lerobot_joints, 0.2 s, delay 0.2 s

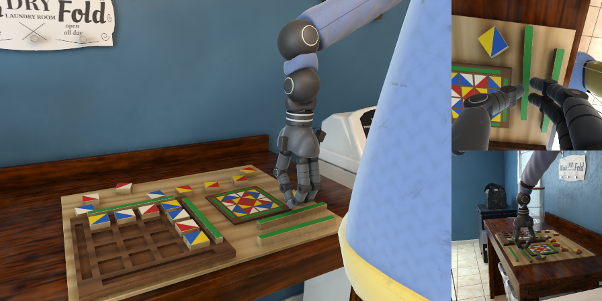R joints 97 52 -125 130 -64 -16 -5, 520 -285 970, 0 1 -100, -98 21 0, 6, tips 0 -15 176, 15 14 177, -15 13 178. Torso joints 891. Base. Camera 76 325 1310, 72 -63 -29, -66 -75 1
{"j1.pos": 96.9, "j2.pos": 51.9, "j3.pos": -125.2, "j4.pos": 130.0, "j5.pos": -63.5, "j6.pos": -15.6, "j7.pos": -4.7, "grip.pos": 4, "thumb_x.pos": 0.0, "thumb_y.pos": -15.0, "thumb_z.pos": 176.0, "index_x.pos": 15.2, "index_y.pos": 14.1, "index_z.pos": 177.3, "middle_x.pos": -15.2, "middle_y.pos": 13.3, "middle_z.pos": 177.7, "t1.pos": 890.6, "forward.pos": 0.0, "left.pos": 0.0, "turn_left.pos": 0.0}

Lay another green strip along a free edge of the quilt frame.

{"j1.pos": 95.7, "j2.pos": 55.6, "j3.pos": -124.1, "j4.pos": 129.8, "j5.pos": -64.8, "j6.pos": -16.2, "j7.pos": -8.4, "grip.pos": 5, "thumb_x.pos": 0.0, "thumb_y.pos": -15.0, "thumb_z.pos": 175.8, "index_x.pos": 15.2, "index_y.pos": 13.9, "index_z.pos": 177.5, "middle_x.pos": -15.2, "middle_y.pos": 13.5, "middle_z.pos": 177.9, "t1.pos": 892.8, "forward.pos": 0.0, "left.pos": 0.1, "turn_left.pos": 0.0}
